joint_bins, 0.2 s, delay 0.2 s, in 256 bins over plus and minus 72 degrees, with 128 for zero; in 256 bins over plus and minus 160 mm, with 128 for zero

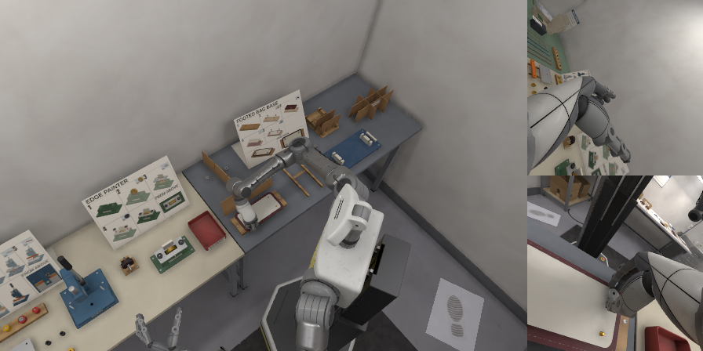R joints 49 47 -66 105 100 -79 -88, 474 -154 44, 2 1 -100, -83 56 -1, 24, tips 15 31 134, 26 71 135, 7 72 135, -11 44 70. L joints -21 56 29 134 64 -18 103, 508 452 488, 57 -81 17, -82 -57 2, 104, tips 9 10 133, 25 -112 135, 7 -113 135, -11 -113 131. Torso joints 806. Base. Camera 146 596 1735, 19 -51 -84, -91 -41 4

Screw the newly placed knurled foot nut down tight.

132 123 121 129 122 116 106 59 128 128 128 128 128 128 128 128 128 128 128 128 128 128 128 128 128 128 128 255 128 128 128 128 128 128 128 128 128 128 128 128 128 128 128 128
